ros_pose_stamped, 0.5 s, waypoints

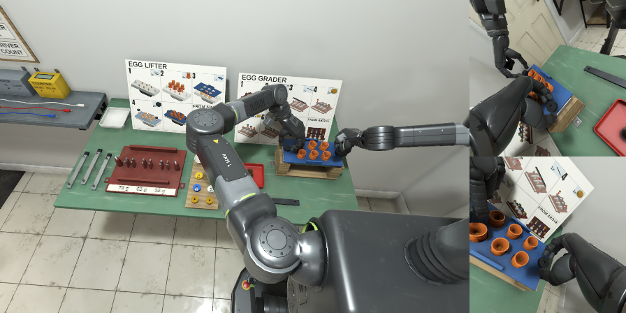R 472 -103 135, 0 -1 -100, 100 3 0, 28, tips 16 25 124, 24 68 125, 6 68 125, -10 40 60, -21 40 55. L 474 99 135, 0 2 -100, 33 94 2, 30, tips 14 -24 124, 23 -68 125, 6 -69 126, -10 -41 61, -22 -40 55. Base. Camera -103 303 842, 58 0 -81, 6 -100 4
right_pose: {position: {x: 0.4716, y: -0.1033, z: 0.1350}, orientation: {x: 0.695, y: 0.719, z: -0.002, w: 0.002}}
right_gripper: {position: 0.0282}
right_thumb: {thumb_x: 0.0160, thumb_y: 0.0250, thumb_z: 0.1243}
right_index: {index_x: 0.0236, index_y: 0.0683, index_z: 0.1251}
right_middle: {middle_x: 0.0057, middle_y: 0.0682, middle_z: 0.1246}
right_ring: {ring_x: -0.0099, ring_y: 0.0399, ring_z: 0.0601}
right_little: {little_x: -0.0215, little_y: 0.0396, little_z: 0.0546}
left_pose: {position: {x: 0.4744, y: 0.0986, z: 0.1349}, orientation: {x: -0.170, y: -0.985, z: -0.008, w: 0.004}}
left_gripper: {position: 0.0298}
left_thumb: {thumb_x: 0.0144, thumb_y: -0.0240, thumb_z: 0.1243}
left_index: {index_x: 0.0232, index_y: -0.0682, index_z: 0.1255}
left_middle: {middle_x: 0.0060, middle_y: -0.0695, middle_z: 0.1256}
left_ring: {ring_x: -0.0103, ring_y: -0.0413, ring_z: 0.0613}
left_little: {little_x: -0.0220, little_y: -0.0398, little_z: 0.0554}
base: {forward: 0.0000, left: 0.0000, turn_left: 0.000}

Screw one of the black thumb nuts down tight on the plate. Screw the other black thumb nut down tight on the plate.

right_pose: {position: {x: 0.4718, y: -0.1031, z: 0.1356}, orientation: {x: 0.407, y: 0.913, z: 0.003, w: 0.002}}
right_gripper: {position: 0.0299}
right_thumb: {thumb_x: 0.0148, thumb_y: 0.0244, thumb_z: 0.1243}
right_index: {index_x: 0.0242, index_y: 0.0687, index_z: 0.1259}
right_middle: {middle_x: 0.0057, middle_y: 0.0693, middle_z: 0.1254}
right_ring: {ring_x: -0.0100, ring_y: 0.0399, ring_z: 0.0651}
right_little: {little_x: -0.0215, little_y: 0.0386, little_z: 0.0586}
left_pose: {position: {x: 0.4738, y: 0.0973, z: 0.1357}, orientation: {x: 0.184, y: -0.983, z: -0.004, w: 0.000}}
left_gripper: {position: 0.0300}
left_thumb: {thumb_x: 0.0152, thumb_y: -0.0240, thumb_z: 0.1242}
left_index: {index_x: 0.0234, index_y: -0.0693, index_z: 0.1252}
left_middle: {middle_x: 0.0060, middle_y: -0.0696, middle_z: 0.1256}
left_ring: {ring_x: -0.0102, ring_y: -0.0411, ring_z: 0.0651}
left_little: {little_x: -0.0210, little_y: -0.0396, little_z: 0.0589}
